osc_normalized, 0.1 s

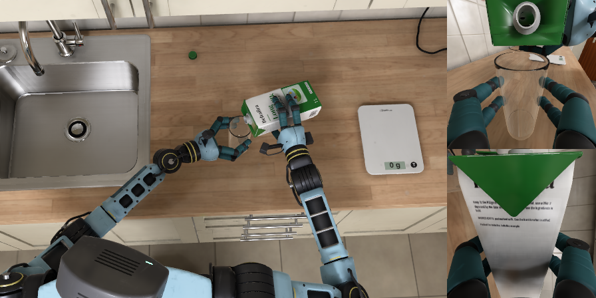R 560 -358 177, 97 20 -14, 16 -8 98, 53, tips 19 -34 130, 19 35 131, -19 35 131, -19 -34 131. L 520 -249 93, 38 -90 -19, -92 -39 1, 57, tips 19 36 131, 19 -37 131, -19 -37 131, -19 36 131. Camera 10 -178 1407, 34 -2 -94, -4 -100 0

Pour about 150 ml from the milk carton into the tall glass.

[0.000, 0.000, 0.000, 0.000, 0.000, 0.000, 0.32, 0.000, 0.000, 0.000, 0.000, 0.000, 0.000, 0.000, 0.000, 0.000, 0.000, 0.000, 0.000, 0.000, 0.000, 0.000, 0.000, 0.000, 0.000, 0.25, 0.000, 0.000, 0.000, 0.000, 0.000, 0.000, 0.000, 0.000, 0.000, 0.000, 0.000, 0.000]
